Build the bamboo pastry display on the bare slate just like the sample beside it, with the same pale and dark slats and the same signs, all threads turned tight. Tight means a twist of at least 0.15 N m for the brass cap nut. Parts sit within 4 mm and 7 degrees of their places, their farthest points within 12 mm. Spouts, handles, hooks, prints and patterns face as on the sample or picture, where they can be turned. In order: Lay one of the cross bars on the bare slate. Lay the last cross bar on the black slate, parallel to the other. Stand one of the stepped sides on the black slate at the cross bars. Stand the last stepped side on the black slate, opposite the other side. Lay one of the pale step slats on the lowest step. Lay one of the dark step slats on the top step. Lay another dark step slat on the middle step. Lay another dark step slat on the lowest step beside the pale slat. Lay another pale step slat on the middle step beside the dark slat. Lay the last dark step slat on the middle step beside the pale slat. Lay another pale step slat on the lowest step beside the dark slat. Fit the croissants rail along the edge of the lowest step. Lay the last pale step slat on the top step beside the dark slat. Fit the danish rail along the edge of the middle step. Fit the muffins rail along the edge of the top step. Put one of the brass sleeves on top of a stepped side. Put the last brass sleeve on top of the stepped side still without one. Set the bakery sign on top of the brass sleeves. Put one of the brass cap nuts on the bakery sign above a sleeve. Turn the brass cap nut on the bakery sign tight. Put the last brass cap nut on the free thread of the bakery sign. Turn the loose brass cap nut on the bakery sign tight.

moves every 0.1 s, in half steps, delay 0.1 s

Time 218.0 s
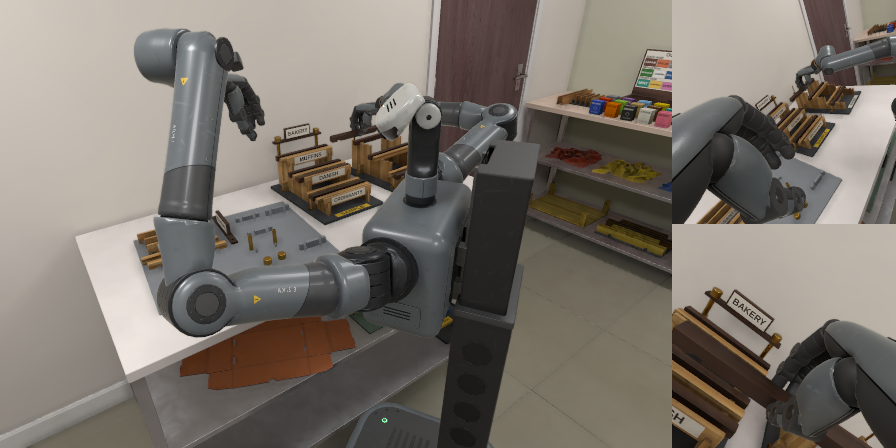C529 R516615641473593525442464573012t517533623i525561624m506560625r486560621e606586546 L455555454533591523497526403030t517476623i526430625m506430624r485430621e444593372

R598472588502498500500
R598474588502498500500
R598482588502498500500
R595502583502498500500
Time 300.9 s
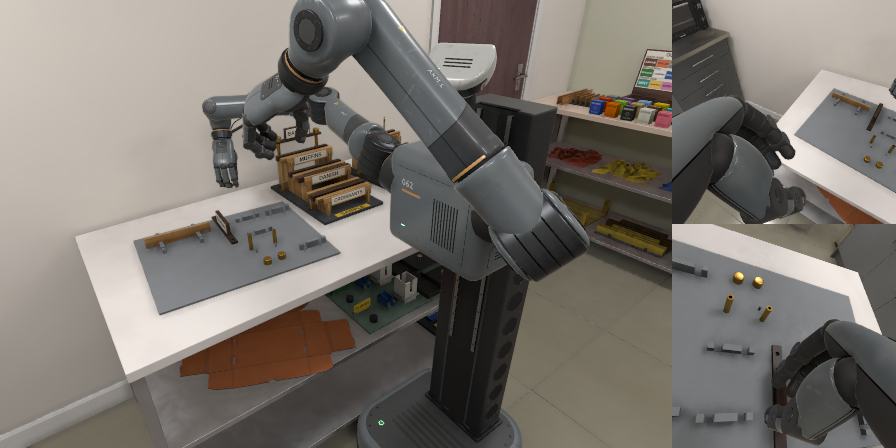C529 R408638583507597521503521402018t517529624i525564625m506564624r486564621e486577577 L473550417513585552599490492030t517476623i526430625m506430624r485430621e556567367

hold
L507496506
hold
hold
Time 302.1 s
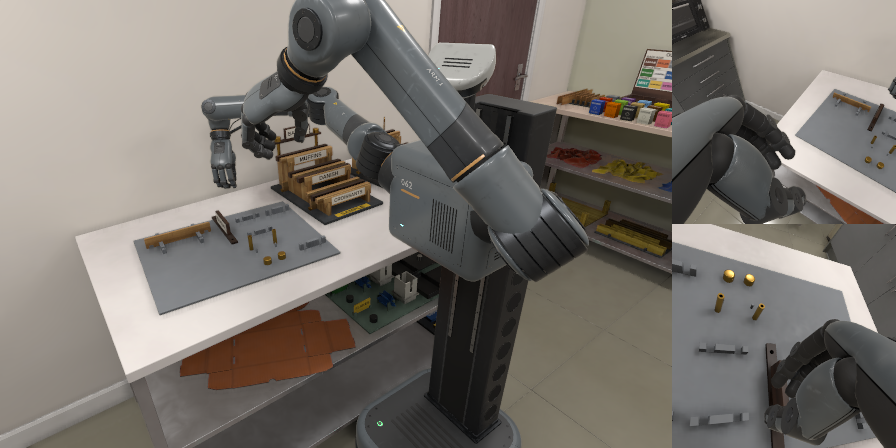C529 R407638582509598520493521402018t517529624i525564625m506564624r486564621e485577576 L474549418513585551599490492030t517476623i526430625m506430624r485430621e555567366

R456514475504574501500
R451516472504580501500
R449516471502580502500
R450516473502580500500
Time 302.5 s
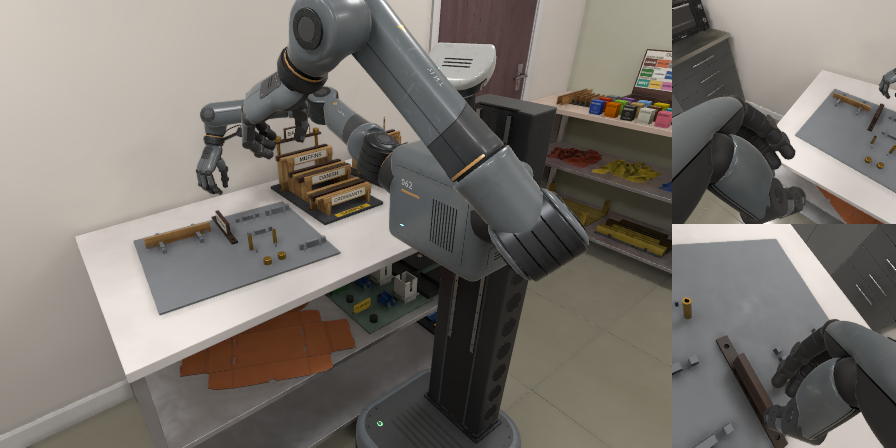C529 R398642577520597516444525421018t517529624i525564625m506564624r486564621e485577576 L474549418513585551599490492030t517476623i526430625m506430624r485430621e555567366

R450514473502582500500
R449516471502582498500
R451516472502580498500
R453516472502578498500
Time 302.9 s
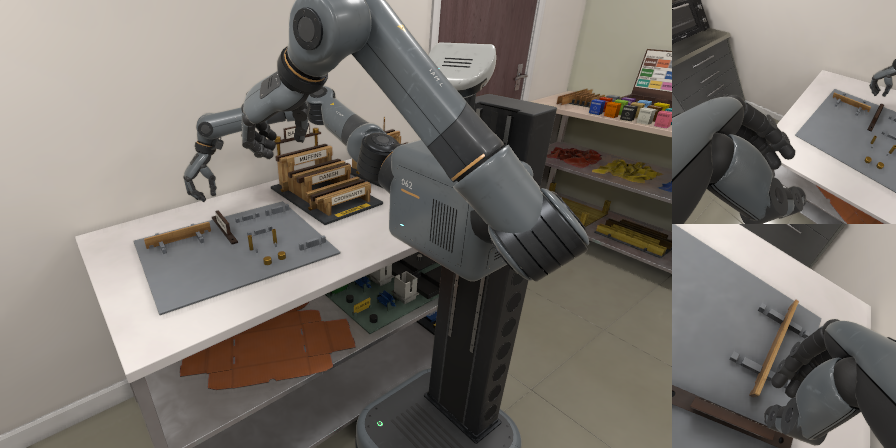C529 R388645571529596503410528467018t517529624i525564625m506564624r486564621e483576575 L474549418513585551599490492030t517476623i526430625m506430624r485430621e555567366

R453518472500580498500
R452518474498580498500
R452520474498582498500
R452522474499582496500e450506455
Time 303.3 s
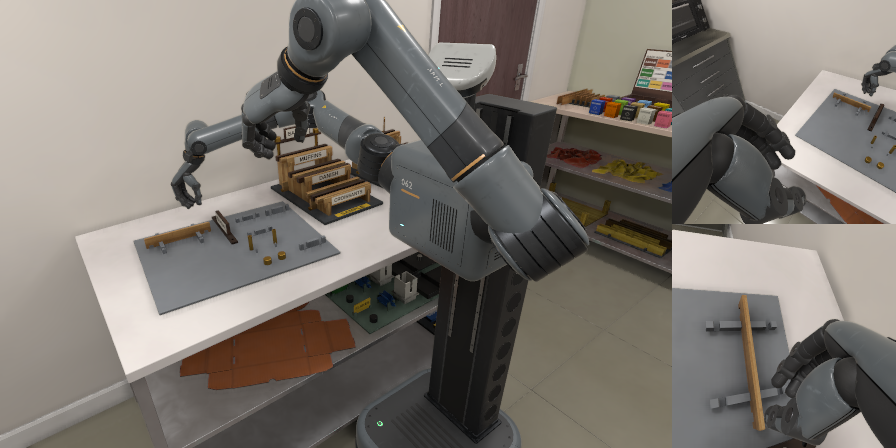C529 R379649566529595489406531517018t517529624i525564625m506564624r486564621e476577570 L474549418513585551599490492030t517476623i526430625m506430624r485430621e555567366

R454528474499580496500e444506446
R457534473498576498500e445510440
R462544476498572498500e445524438
R473542484498550500500e459526453
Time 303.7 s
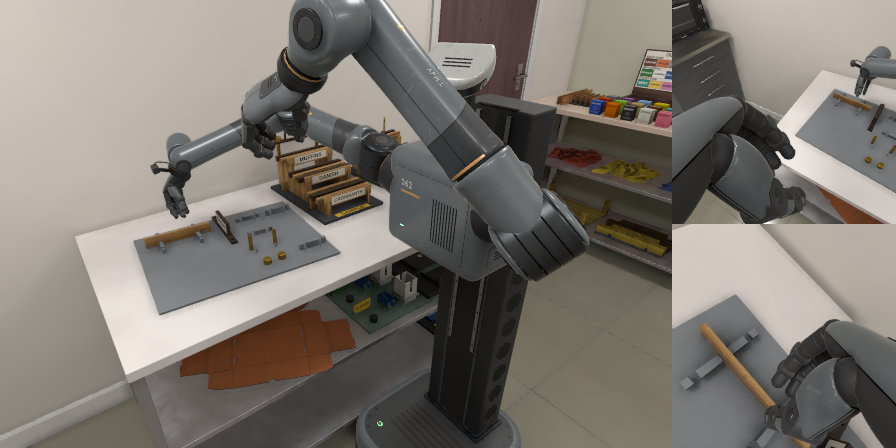C529 R368656559519594472437534570018t517529624i525564625m506564624r486564621e465579559 L474549418513585551599490492030t517476623i526430625m506430624r485430621e556567366

R487538493498526500500
R496522499500510500500
hold
hold
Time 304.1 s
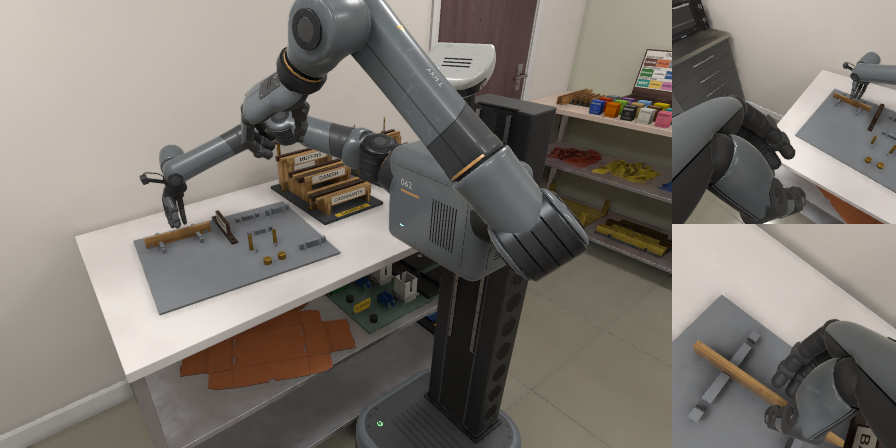C529 R364662557514594468452535580018t517529624i525564625m506564624r486564621e458583552 L474549418513585551599490492030t517476623i526430625m506430624r485430621e556567366

hold
R500508502
R499516504
R499522504
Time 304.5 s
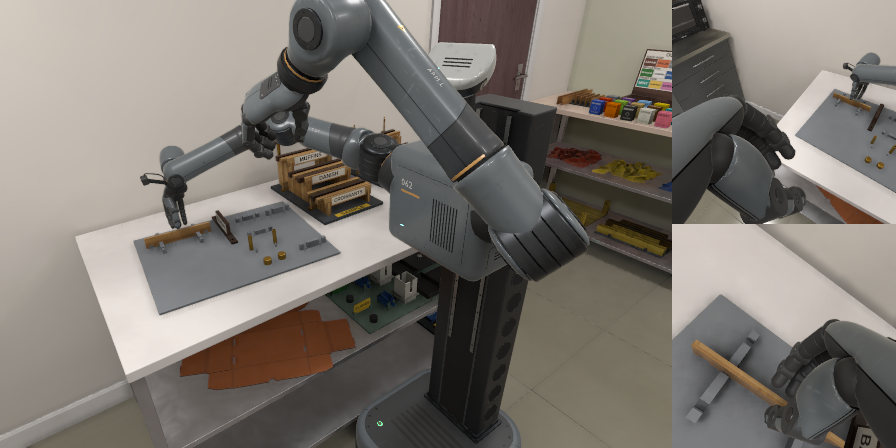C529 R364663558514594468452535580018t517529624i525564625m506564624r486564621e458584552 L474549418513585551599490492030t517476623i526430625m506430624r485430621e555567366

R500522502
R500522500
R500518498500502500500
R502512500
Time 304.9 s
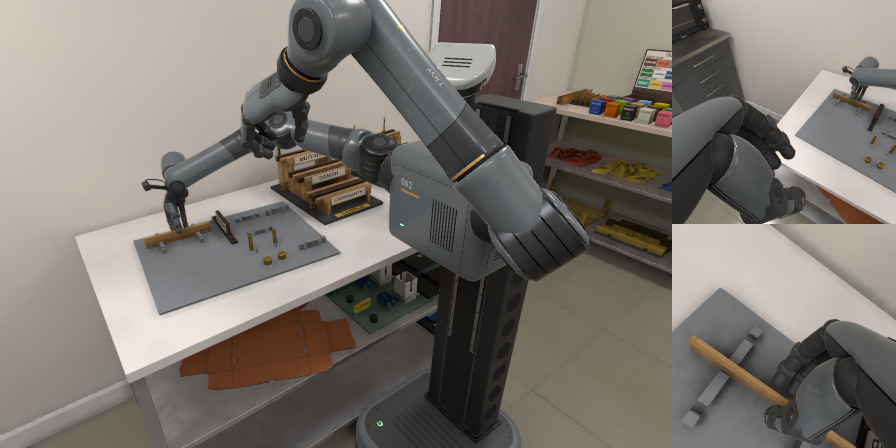C529 R364668558514594468452535580018t517529624i525564625m506564624r486564621e457586551 L474549418513585551599490492030t517476623i526430625m506430624r485430621e555567366

hold
hold
R500498500t500503500i500496500m500498500r500497500
Rt500505500i499494500m500495500r500495500
Rt500505500r500495500
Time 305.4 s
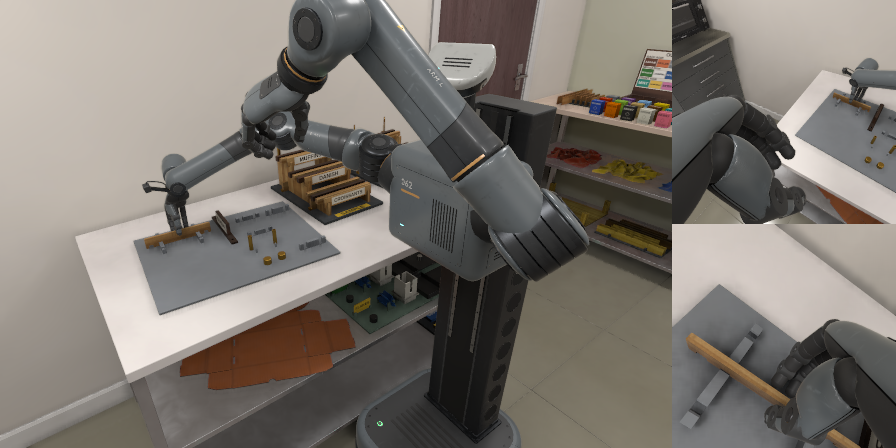C529 R364669558514594468452535581018t517529624i525564625m506564624r486564621e457586550 L474549418513585551599490492030t517476623i526430625m506430624r485430621e555567366

Rt500505500i499494500m500495500r500494500
Rt500504500i499494500m500495500r500494500
Rt500499500i500498499m500495500r501494500
Rt500502500i500496499m500500499r501494500
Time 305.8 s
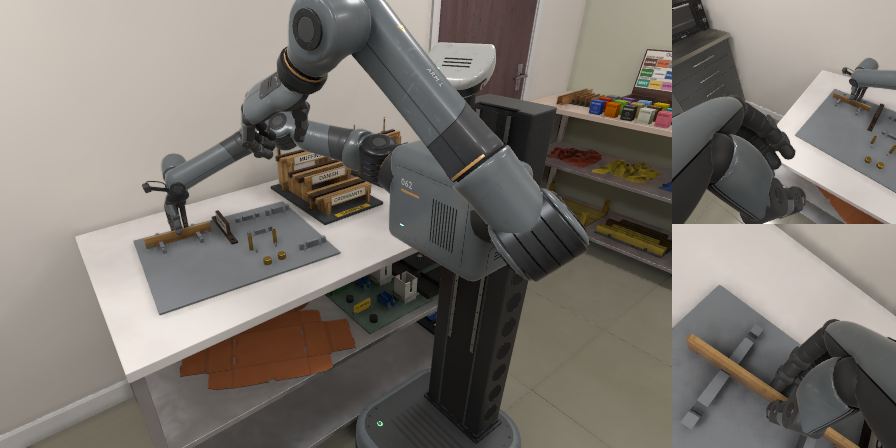C529 R364669558514594468452535581007t517534624i524558626m506558625r487557621e457586550 L474549418513585551599490492030t517476623i526430625m506430624r485430621e556567366

Rt501512496i499492497m500499499r500498499
Rt502523492i499488496m500497498r500497499
Rt503529488i499485494m500494497r500495498
Rt503526489i499484493
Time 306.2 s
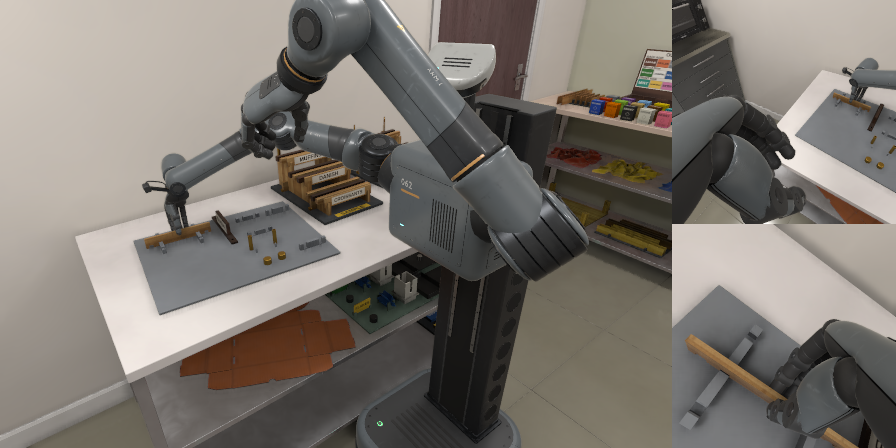C529 R364669558514594468452534581005t517535624i524556625m506557624r487555622e457586550 L473549418513585551599490492030t517476623i526430625m506430624r485430621e555567366

Ri499483493m500493497r500494497
Rr501493497
hold
hold
R500482498
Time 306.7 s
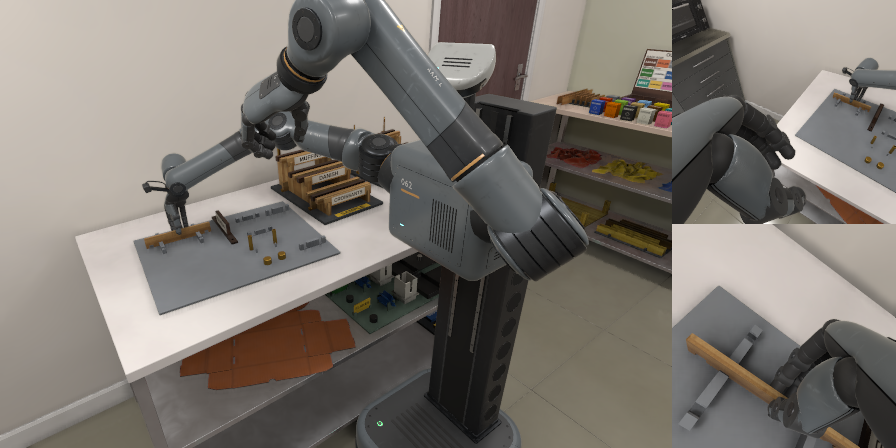C529 R364669558514594468452534581003t516536623i524556625m506556624r487555622e457586551 L473549418513585551599490492030t517476623i526430625m506430624r485430621e555567366

R504460499498496500500
R514434509500478500500
R526418522502456500500
R536414536504440503500
